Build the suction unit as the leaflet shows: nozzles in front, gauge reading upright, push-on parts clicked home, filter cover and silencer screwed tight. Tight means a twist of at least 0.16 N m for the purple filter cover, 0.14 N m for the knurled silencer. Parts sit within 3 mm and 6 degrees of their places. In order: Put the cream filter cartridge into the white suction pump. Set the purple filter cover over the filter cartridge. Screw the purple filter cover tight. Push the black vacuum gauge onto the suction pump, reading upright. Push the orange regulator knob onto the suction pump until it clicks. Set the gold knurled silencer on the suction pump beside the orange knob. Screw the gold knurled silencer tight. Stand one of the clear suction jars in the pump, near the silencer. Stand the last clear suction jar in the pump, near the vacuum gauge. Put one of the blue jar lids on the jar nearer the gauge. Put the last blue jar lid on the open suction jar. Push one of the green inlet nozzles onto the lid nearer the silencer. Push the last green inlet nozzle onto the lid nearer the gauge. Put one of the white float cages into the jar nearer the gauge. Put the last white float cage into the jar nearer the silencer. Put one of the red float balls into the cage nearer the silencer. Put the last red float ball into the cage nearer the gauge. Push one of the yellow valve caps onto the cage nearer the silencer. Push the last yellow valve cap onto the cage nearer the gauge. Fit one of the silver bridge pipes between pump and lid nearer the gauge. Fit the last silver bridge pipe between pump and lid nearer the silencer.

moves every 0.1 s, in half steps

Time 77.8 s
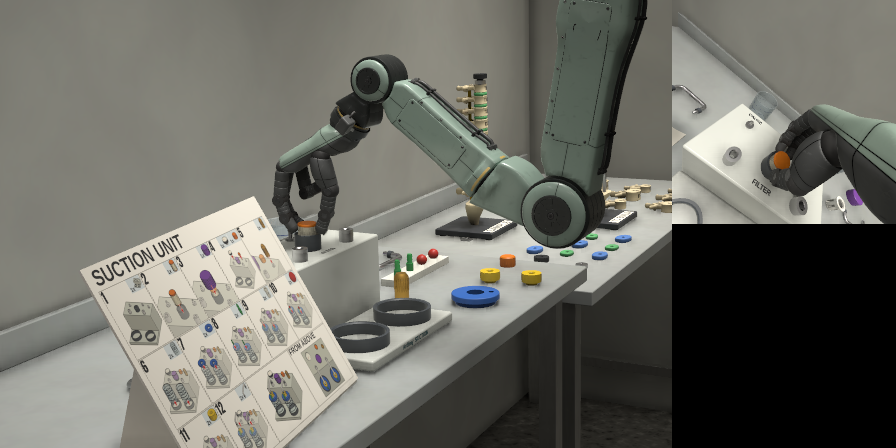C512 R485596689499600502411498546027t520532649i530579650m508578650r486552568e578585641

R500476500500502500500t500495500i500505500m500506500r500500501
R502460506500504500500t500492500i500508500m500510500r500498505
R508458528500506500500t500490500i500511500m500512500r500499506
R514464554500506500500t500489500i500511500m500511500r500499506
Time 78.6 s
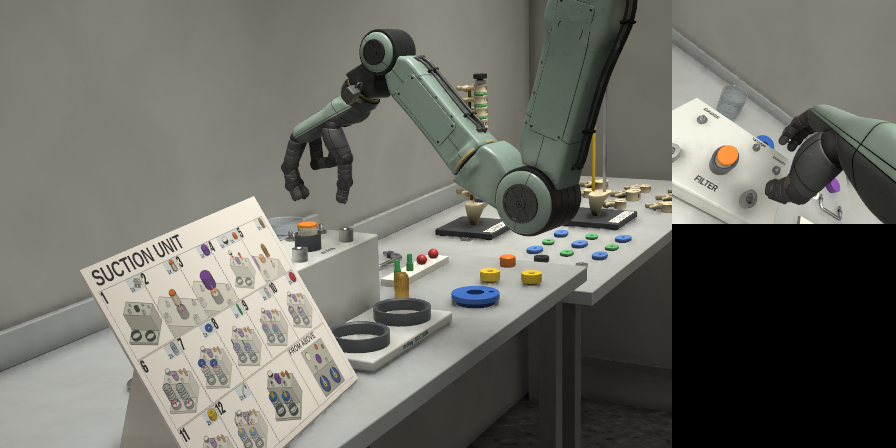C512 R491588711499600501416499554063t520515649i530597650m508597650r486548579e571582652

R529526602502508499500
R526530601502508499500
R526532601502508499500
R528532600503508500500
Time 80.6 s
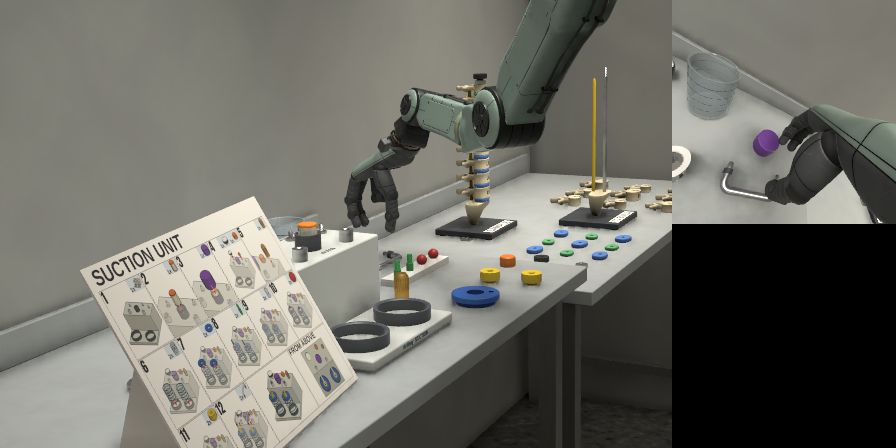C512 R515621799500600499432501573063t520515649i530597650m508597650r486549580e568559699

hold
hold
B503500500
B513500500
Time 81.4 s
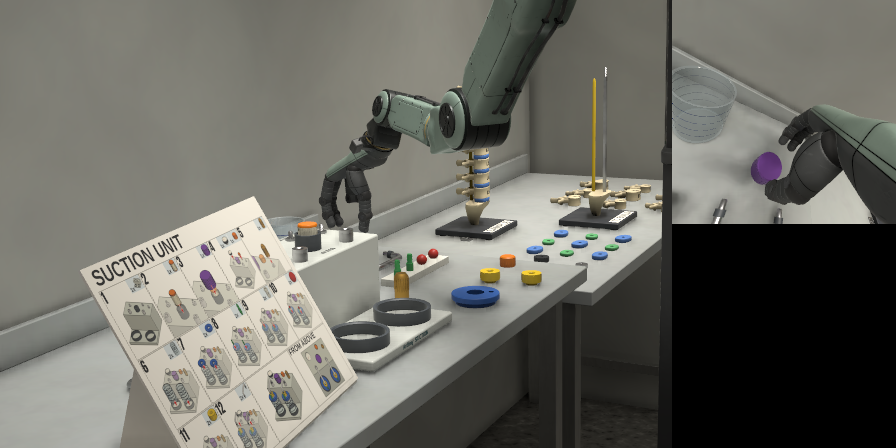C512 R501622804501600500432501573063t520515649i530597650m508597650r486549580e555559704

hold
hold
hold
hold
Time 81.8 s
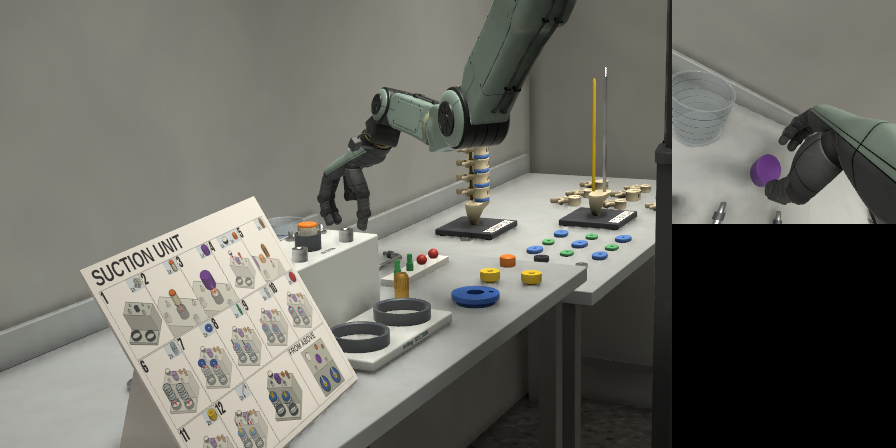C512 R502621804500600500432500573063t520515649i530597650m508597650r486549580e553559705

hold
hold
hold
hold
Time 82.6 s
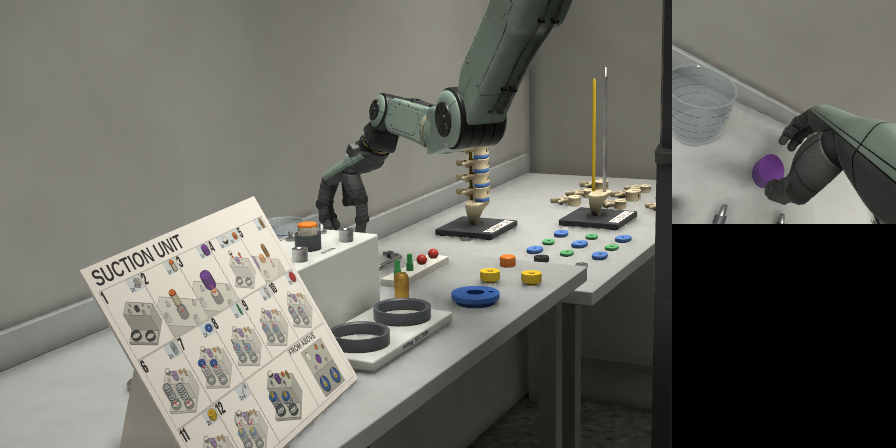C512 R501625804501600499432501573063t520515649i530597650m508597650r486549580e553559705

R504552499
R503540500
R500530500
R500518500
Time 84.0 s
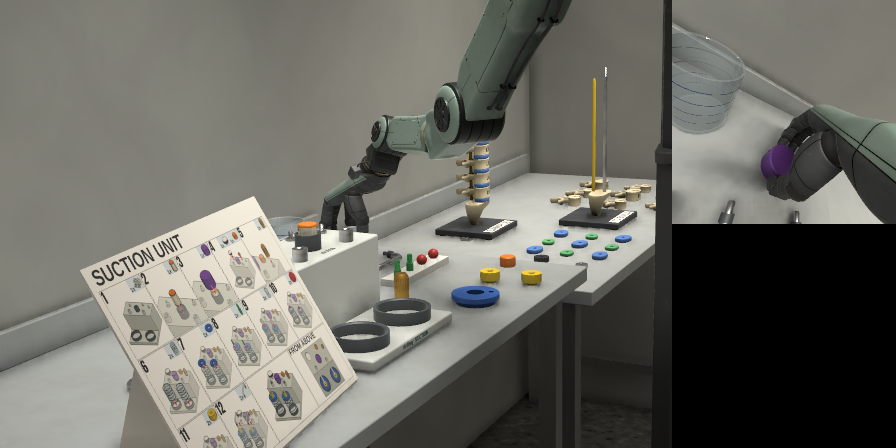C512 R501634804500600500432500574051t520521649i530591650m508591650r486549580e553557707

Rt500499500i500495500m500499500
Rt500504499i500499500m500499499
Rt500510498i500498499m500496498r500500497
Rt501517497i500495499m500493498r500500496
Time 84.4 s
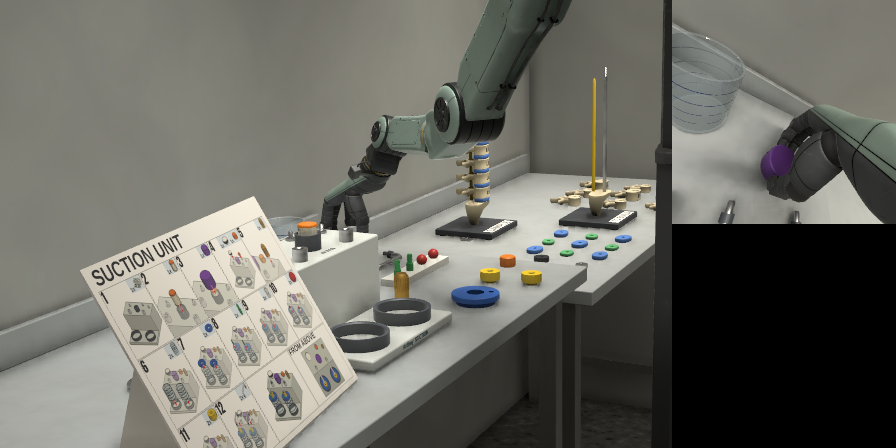C512 R501634804500600500432501574048t520523649i531589650m508589650r486549579e553557707

R500498500i499493499
R500486500t501515497i499492499m500492498r500500497
R500474500m500491498r500500497
R500468500r500500497
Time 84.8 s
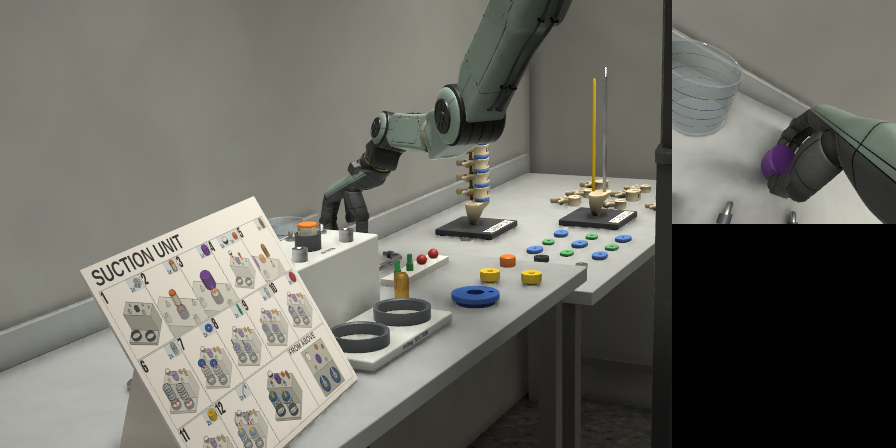C512 R501631805500600500432500574046t520524648i531589650m508589649r486549574e553558706

R500470497r500501497
R499482498r500501497
R500494500
Rr500501497
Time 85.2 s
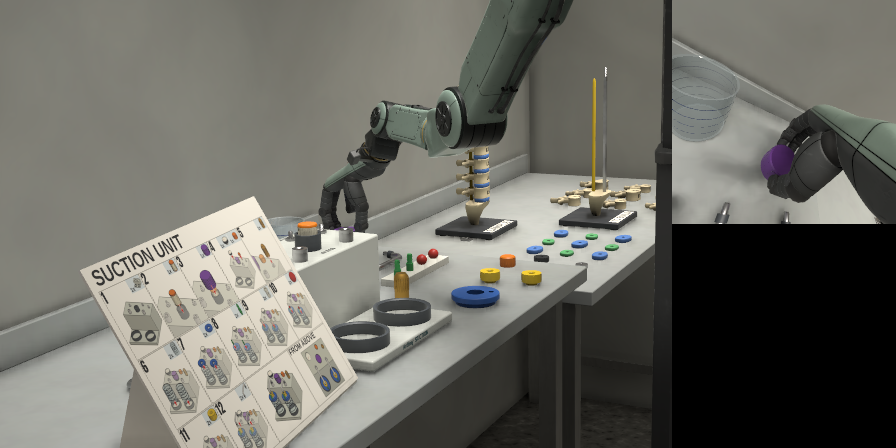C512 R501627804500600500432500574046t520524648i531588650m508589649r486550571e553559705

hold
hold
R500490500r500501499e500492500
R500476500e500478500
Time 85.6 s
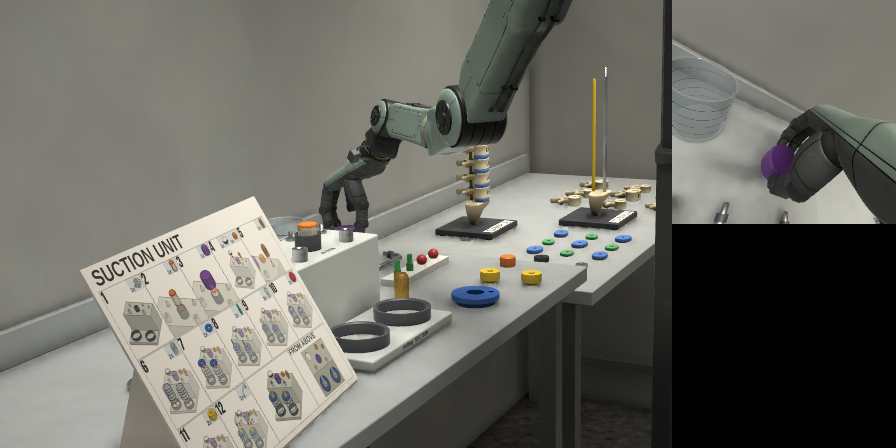C512 R501625804500600500432500574046t520524648i531588650m508589649r486551568e553558705

R500462500e500466500
R500452500e502462499
R499452498e502462499
R499458498e502462499
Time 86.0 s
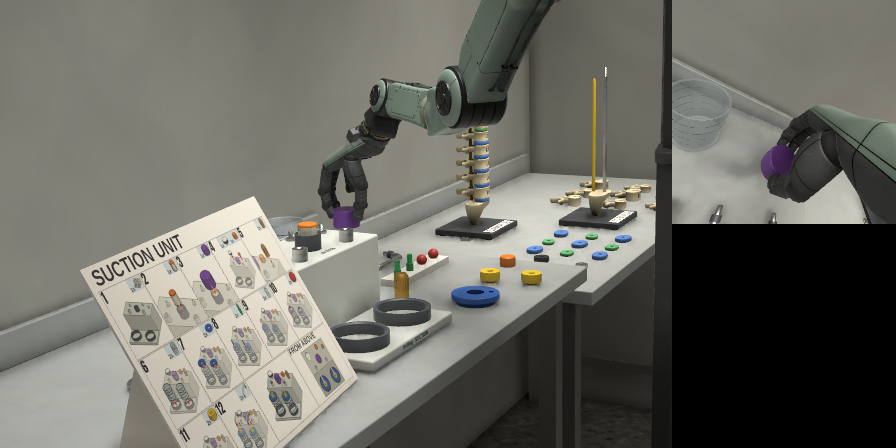C512 R501615804500600500432500574046t520524648i531588650m508589649r486551568e554550705

R500464500e500462500
R500466500e501462502
R500464500e500462500
R500462500e502462499
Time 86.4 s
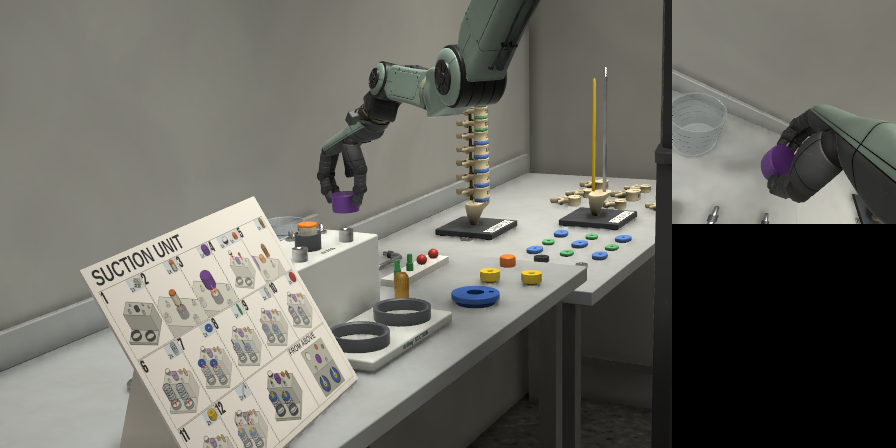C512 R501607804500600500432500574046t520524648i531588650m508589649r486551568e553542705

R500462500e502462499
R500470500e500462500
R500484500e501468502
Re500484500
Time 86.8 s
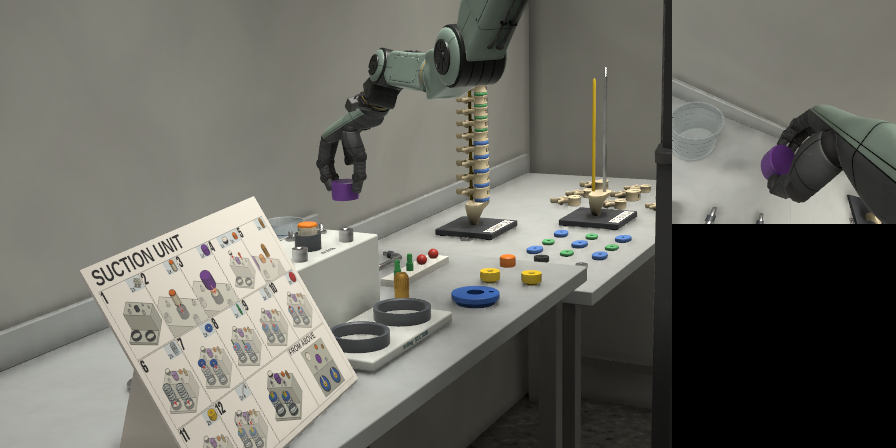C512 R501602804500600500432500574046t520524648i531588650m508589649r486551568e553534705

hold
hold
hold
R500496497500498500500
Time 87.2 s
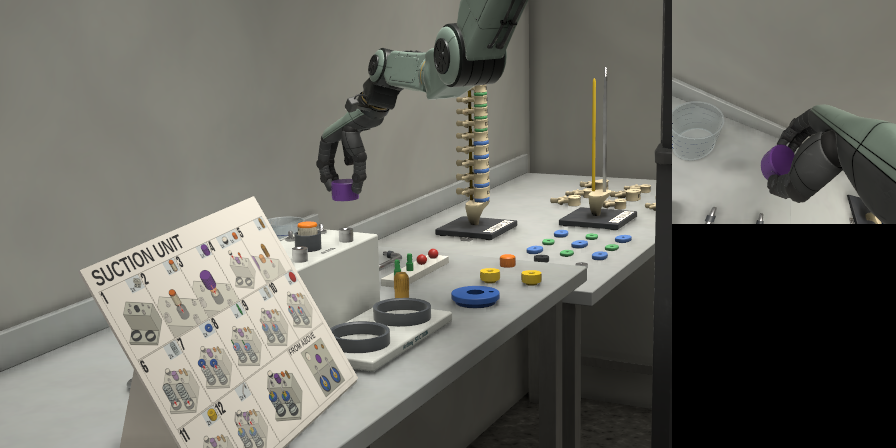C512 R501602804500600500432500574046t520524648i531588650m508589649r486551568e553533705

R501480492501492502500
R498464483501486502500
R495456457500480500500
R488454431498474501500
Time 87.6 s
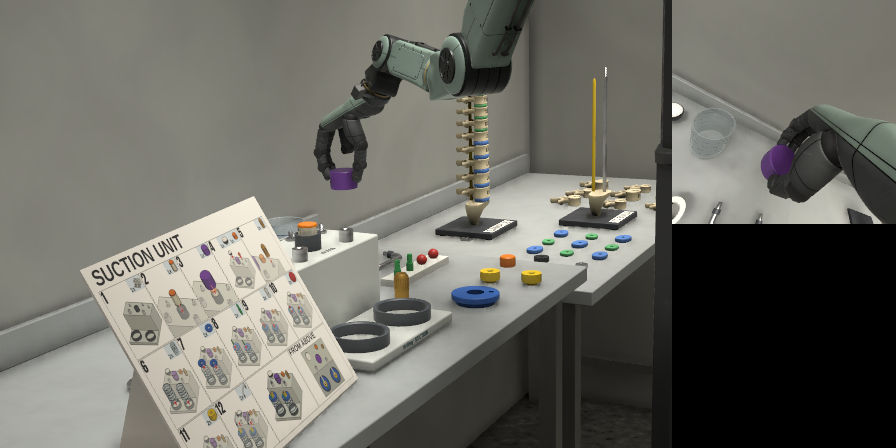C512 R501596800500600501425499567046t520524648i531588650m508589649r486551568e555537701

R486462412498472501500
R486470404499470498500
R487478398499470498500
R484482398497470500500
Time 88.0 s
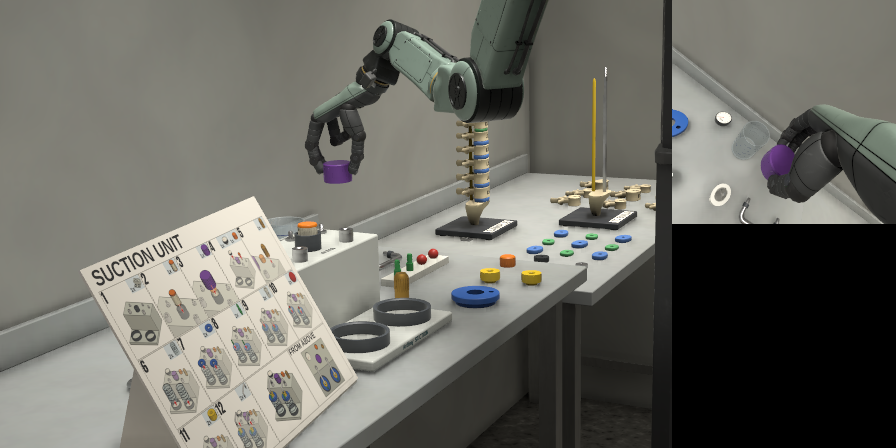C512 R498588776500600502411499546046t520524648i531588650m508589649r486551568e557546689

R482488397497470500500
R485490397497470500500
R484490395497470500500
R485488397497470500500
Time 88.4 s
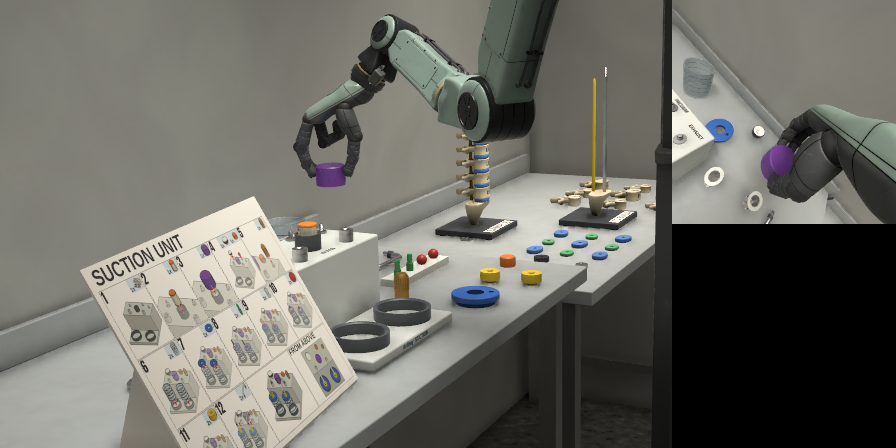C512 R494585754500600501403499525046t520524648i531588650m508589649r486551568e560552677

R484490395497470500500
R485490397497470500500
R482490397497468500500
R482490397499470498500
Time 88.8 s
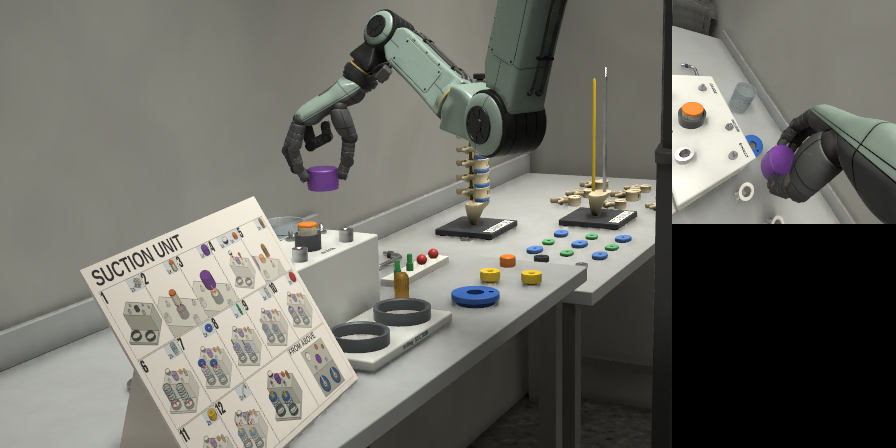C512 R491583731500600501400500502046t520524648i531588650m508589649r486551568e561556666

R484490395499470498500
R484492395497470500500
R485494397497470500500
R485496397497470500500
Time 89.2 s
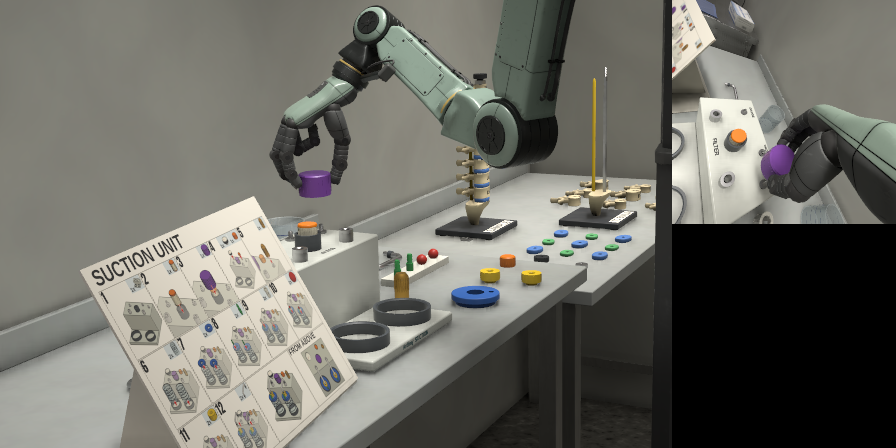C512 R488581708500600502402500480046t520524648i531588650m508589649r486551568e564559657

R484502398497470500500t502515498
R485510405497470500500
R489518428497474500500
R494524456497482500500
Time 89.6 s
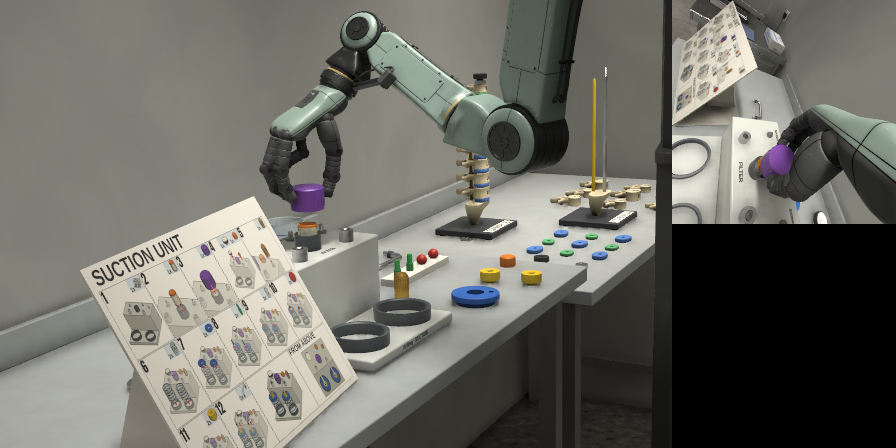C512 R486583691500600501408501462046t521523649i531588650m508588649r486551568e566560650

R496518480498490501500
hold
R500500500
hold
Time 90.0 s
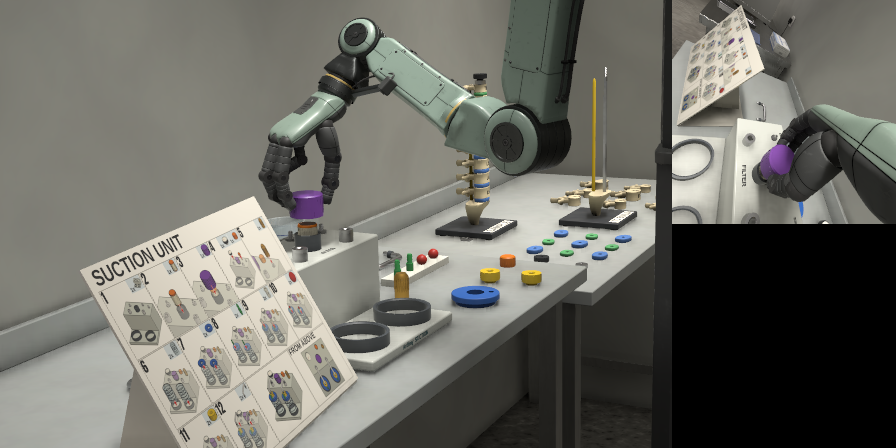C512 R485585689499600501409500458046t521523649i531588650m508588649r486551568e567560649

R500500500499500498500
R498506501
R500512503497500497500
R500514503
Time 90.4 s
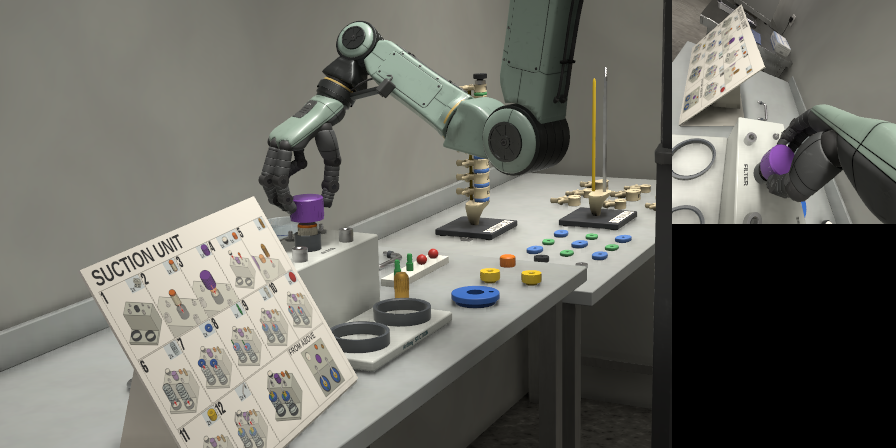C512 R485587689501600499409501458046t521523649i531588650m508588649r486551568e566560650

R498510501
R500508500
R502508499
R500512500
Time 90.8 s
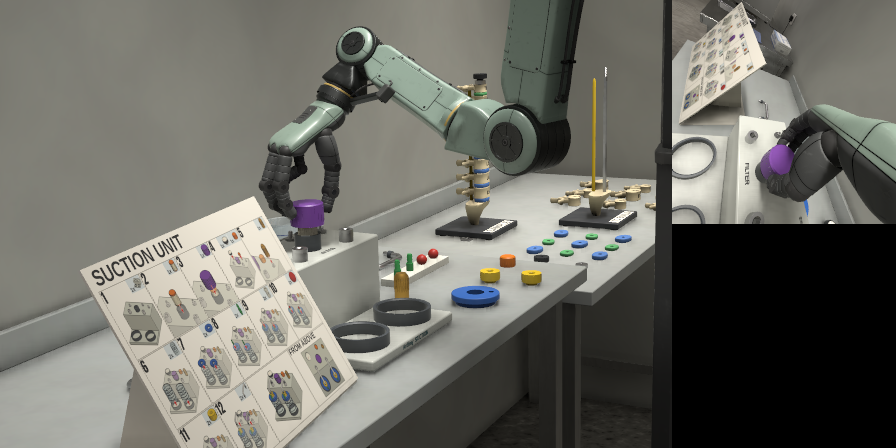C512 R485589689501600499409501458046t521523649i531588650m508588649r486551568e567560649

R500518500
R500520500
R500520500t500515498m500493499
R502514499
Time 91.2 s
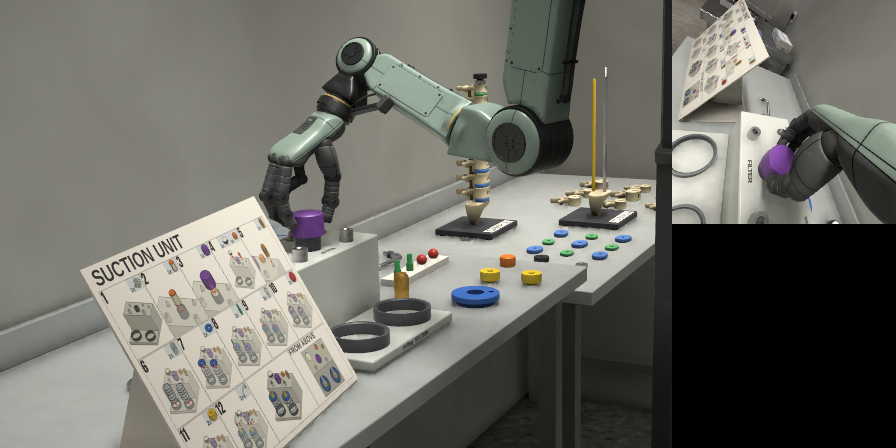C512 R485593689501600499409501458046t521523649i531588650m508589650r486551568e567560648

R502508499
hold
hold
R500502500500504500500
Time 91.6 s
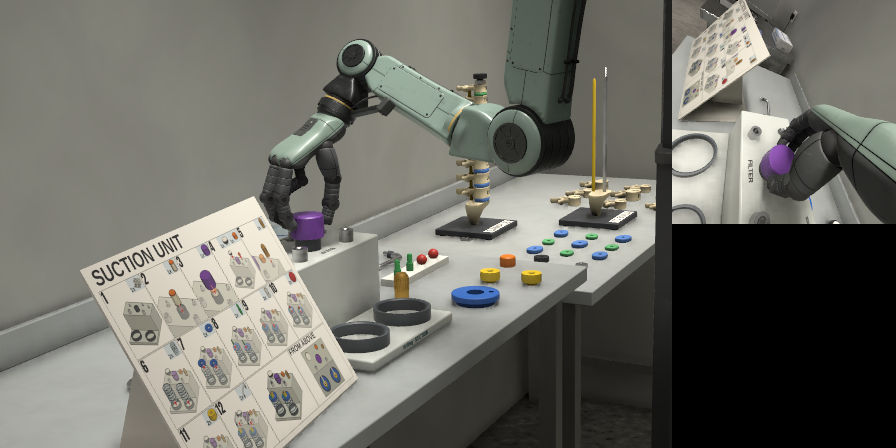C512 R485594689501600499409501458046t520524649i531588650m508589650r486551568e568560648

R500502500500510500500
R500502500502536499500
R500502500502564499500
R502502499500574500500
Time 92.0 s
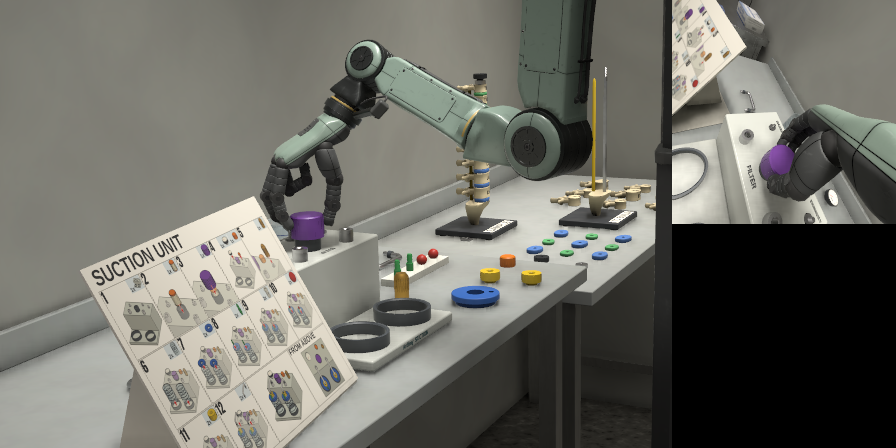C512 R485594689501600499401501483046t520523649i531588650m509589650r486551568e573561643

R502502499500570500500
R500502500503564500500
R500502500503560500500
R502502499502560499500
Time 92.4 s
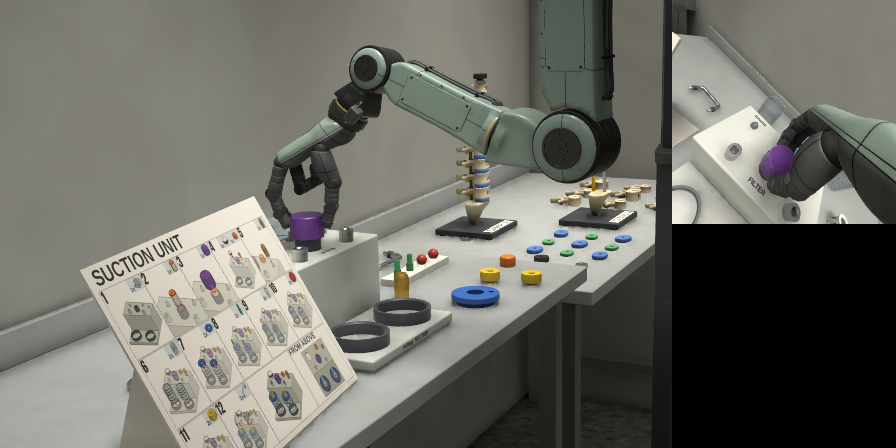C512 R485594689501600499407501538046t520524649i531588650m509589650r486551568e582561636

R502502499502560499500
R500502500500558500500
R502502499500558500500
R502502499502560499500
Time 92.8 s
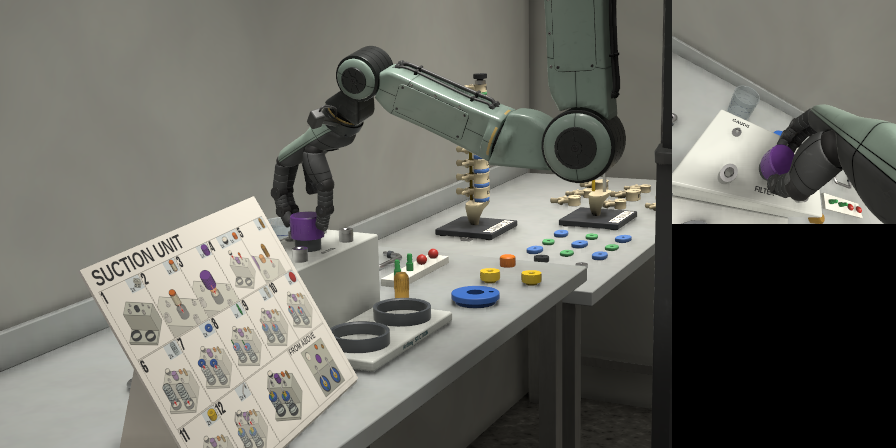C512 R485594689501600499433501574046t520524649i531588650m509589650r486551568e584560636

R500502500502562499500
R500502500502562499500
R502502499500566497500
R500502500499572498500
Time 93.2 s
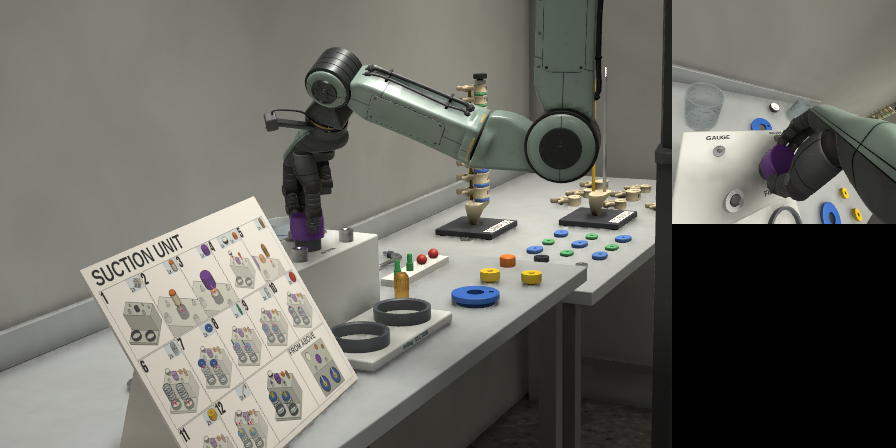C512 R485594689501600500470500596046t520524649i531588650m509589650r486551568e578561639

R500504500500578500500
R502502499502568499500
R500502500500552497500
R500502500499532498500
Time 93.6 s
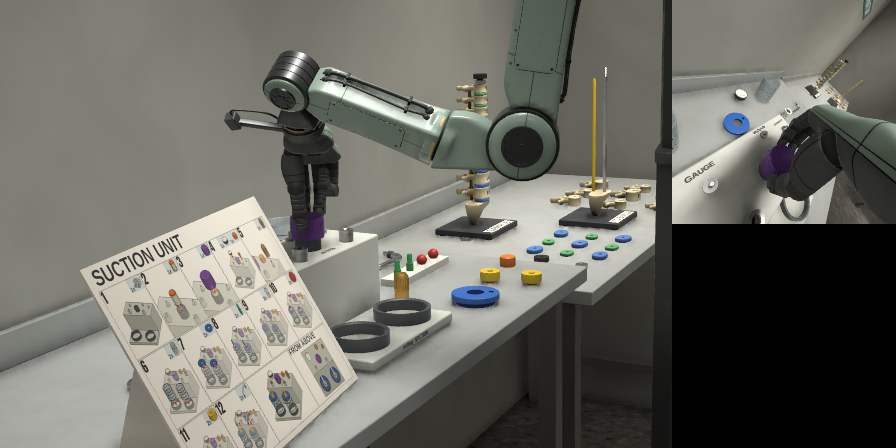C512 R485594689500600500521500598046t520524649i531588650m509589650r486551568e564560642

R502502499499512498500
hold
hold
R500500500500500500500
hold
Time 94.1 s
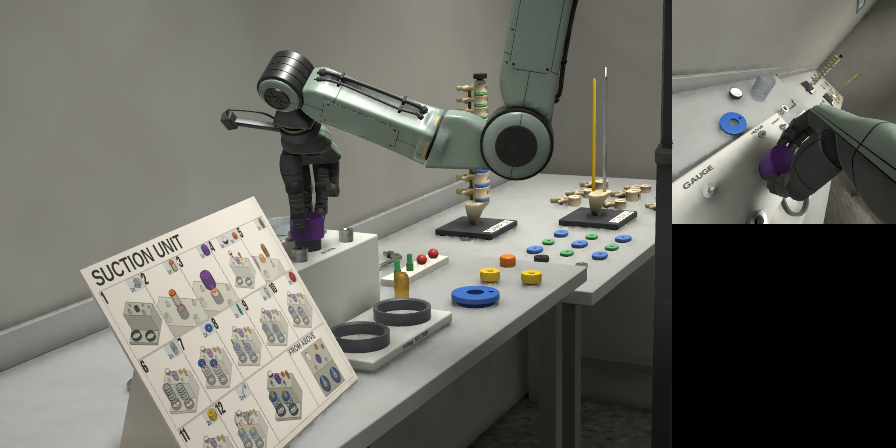C512 R485594689501600500526500596046t520524649i531588650m509589650r486551568e562560642

hold
hold
R500502500500496500500t501511498i499494499m499494498
R502502499499490498500t500504500i500498500m500498500
R502502499499480498500t500499500i500501500m500501500
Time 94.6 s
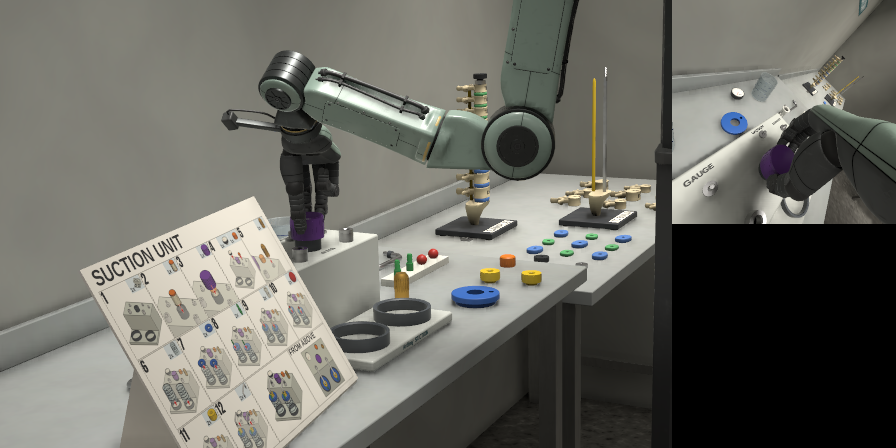C512 R485594689501600500523500597047t521523649i531589650m508589650r486551568e563560642

R501502502500468500500
R501502502498446501500t499499500i500501500m500501500
R500502500498426501500i500501500m500501500
R502500499500424503500t499498500i500503500m500503500
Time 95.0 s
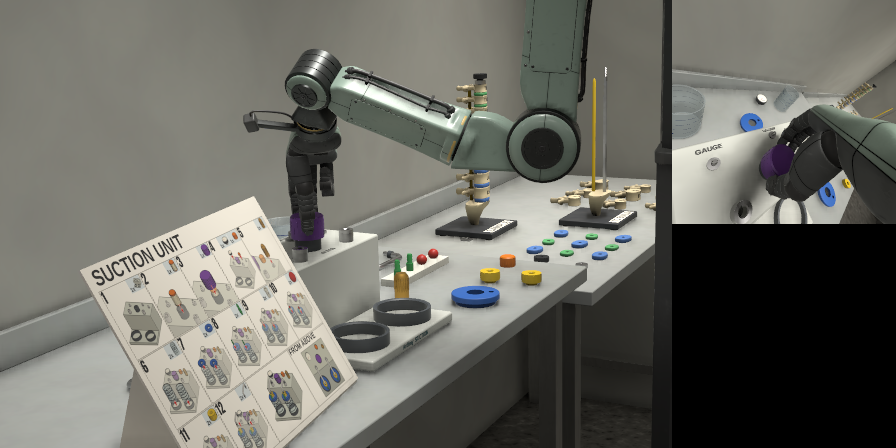C512 R485595689502600499485501599050t521521649i531591650m508590650r486551568e573561640

R503498500500430503500
R500498500500434503500
R497498500500436503500i500499500m500500499r500498505
R498498501500440503500t500501500m500499500r500499506
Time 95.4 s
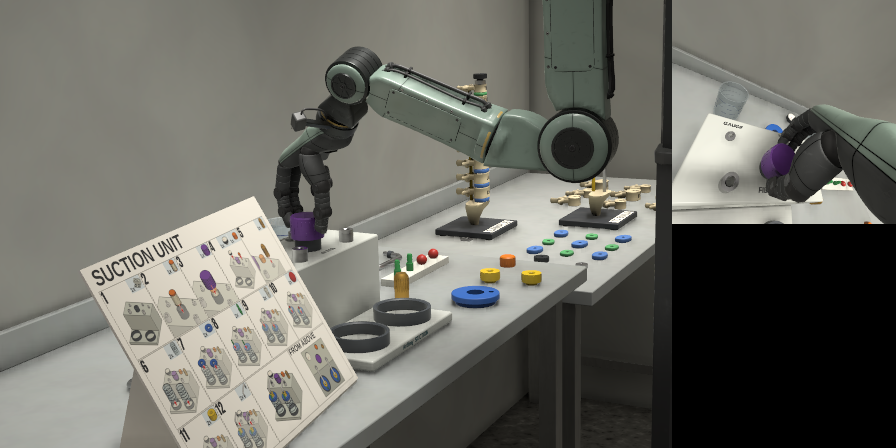C512 R485595689502600499438502578054t520519649i531593650m508593650r486551569e583561637

R501500502500444503500m500499500r500499506
R500498500500444503500t499501499r500499506
R498500501500444500500r500499505
R498500501500444500500r500499504
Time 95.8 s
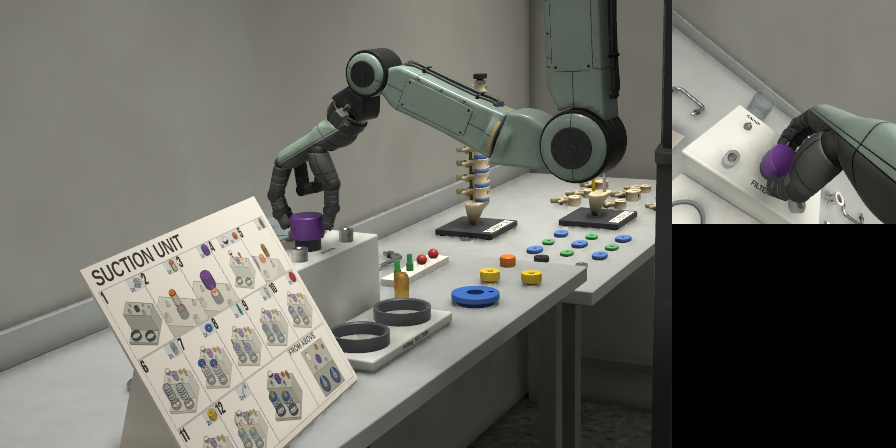C512 R485595689501600500411501545052t520521649i531592650m508592650r487549577e583561635

R498500501498442501500
R501500502498438501500
R501500502500434500500
R498500501499430498500
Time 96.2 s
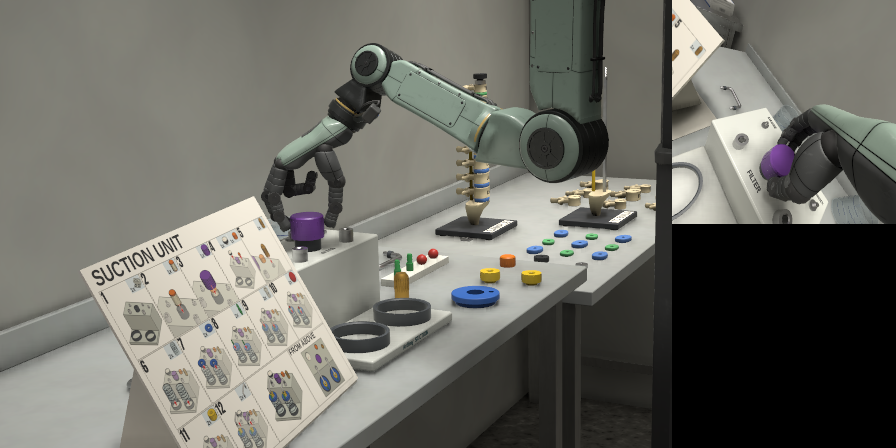C512 R485595689501600500400501499052t519520648i531592650m508592650r487548579e577561639

R498500501497424500500
R498500501497420500500
R500500500499414498500
R500500500499416498500
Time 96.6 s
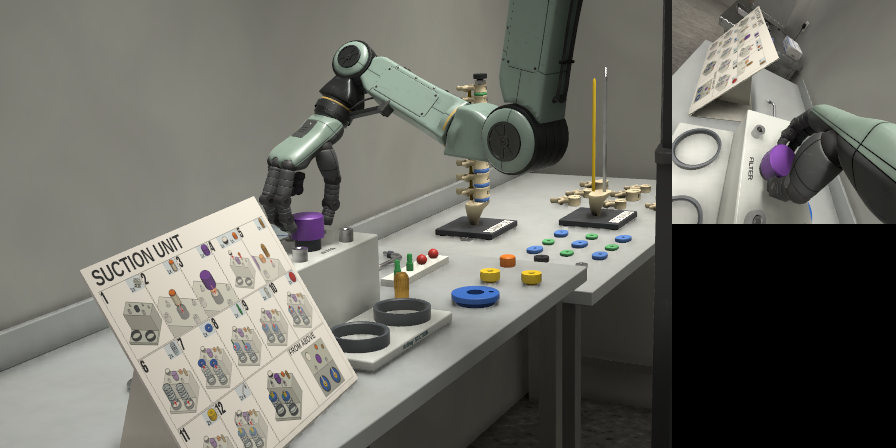C512 R485595689501600500414500448052t519520648i531592650m508592650r487548579e564559652

R500500500499450498500
R500500500499484498500
hold
hold
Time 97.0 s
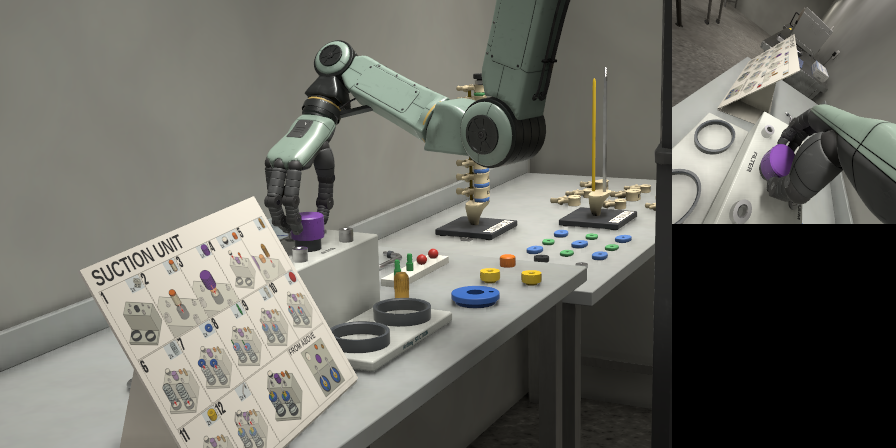C512 R485595689501600499435500424052t519520648i531592650m508592650r487548579e559558657

R500500500500504500500t500502500i500498500m500498500
R498500501500512500500t500505500i500495500m500495500
R500500500500544497500i500495500m500495500
R502500499502578499500t501508499i499496499m500496499
